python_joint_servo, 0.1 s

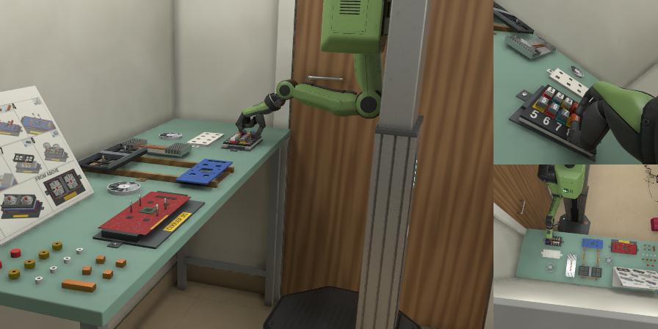R joints -17 -3 117 -54 -3, 418 -141 29, 17 1 -99, 99 3 17, 5, tips 17 32 107, 18 59 108, 7 45 63, -10 43 55. Torso joints 773. Base. Camera -237 1553 454, 35 -89 -28, -93 -37 3
arm.servo_j([-0.297, -0.044, 2.046, -0.939, -0.057])
arm.gripper.move(0.005)
arm.move_thumb(0.017, 0.032, 0.107)
arm.move_index(0.018, 0.059, 0.108)
arm.move_middle(0.007, 0.045, 0.063)
arm.move_ring(-0.010, 0.043, 0.055)
torso.move(0.773)
base.move(0.000, 0.000, 0.000)

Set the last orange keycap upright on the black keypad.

arm.servo_j([-0.294, -0.042, 2.044, -0.937, -0.055])
arm.gripper.move(0.007)
arm.move_thumb(0.017, 0.030, 0.107)
arm.move_index(0.018, 0.061, 0.108)
